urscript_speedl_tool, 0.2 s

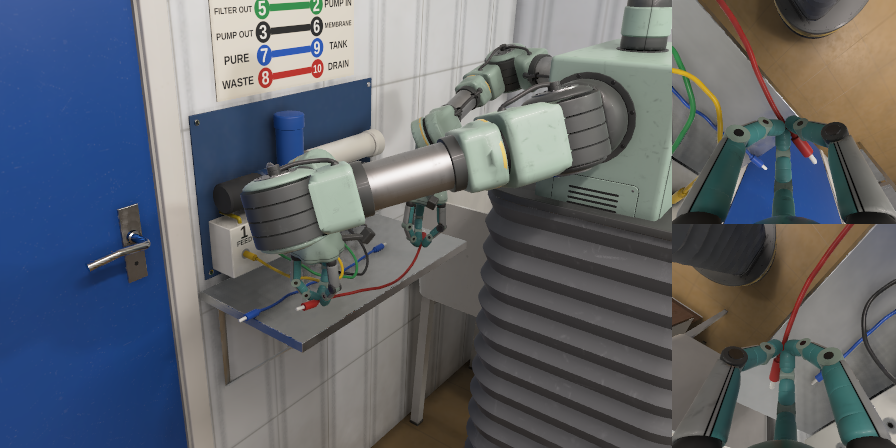R 183 555 1229, -6 100 -5, -87 -2 49, 1, tips 0 -11 146, 8 4 146, -1 6 142. L -32 555 981, 4 100 7, 62 3 -78, 1, tips 0 11 146, 4 -5 143, -6 -5 143. Base. Camera 628, 0 39 92, 100 1 0

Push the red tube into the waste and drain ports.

speedl(in_tool([-0.042, -0.004, -0.080, -0.06, 0.08, -0.53]), a=5) # right
rq_move(238) # right
set_thumb([0.000, 0.000, 0.000]) # right
set_index([0.000, 0.000, 0.000]) # right
set_middle([0.000, 0.000, 0.000]) # right
speedl(in_tool([0.123, -0.043, -0.069, 0.05, 0.10, 0.69]), a=5) # left
rq_move(241) # left
set_thumb([0.000, 0.000, 0.000]) # left
set_index([0.000, 0.000, 0.000]) # left
set_middle([0.000, 0.000, 0.000]) # left
set_base([0.000, 0.000, 0.00])
